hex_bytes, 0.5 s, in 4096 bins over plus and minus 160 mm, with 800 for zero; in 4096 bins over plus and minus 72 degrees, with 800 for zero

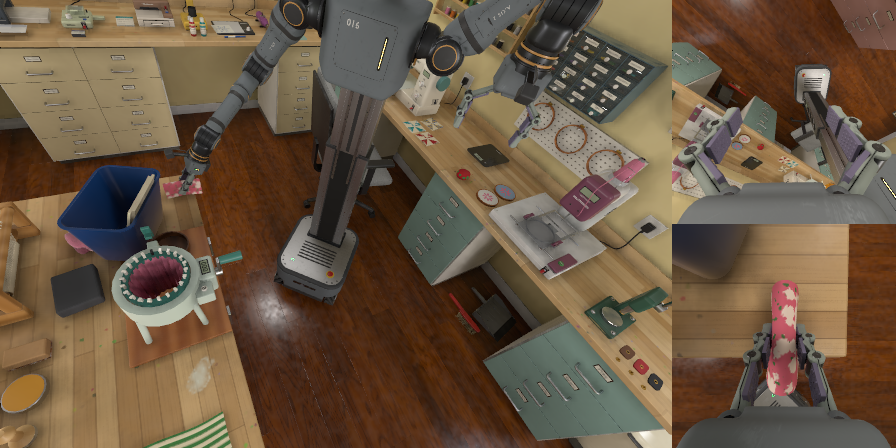R -411 864 794, -45 87 -21, -42 0 91, 28. L 368 313 534, 0 100 0, -94 0 33, 106. Camera 1756, 14 77 62, 98 -18 0

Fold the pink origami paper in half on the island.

8008077FA800800800EFB800800800800800800000
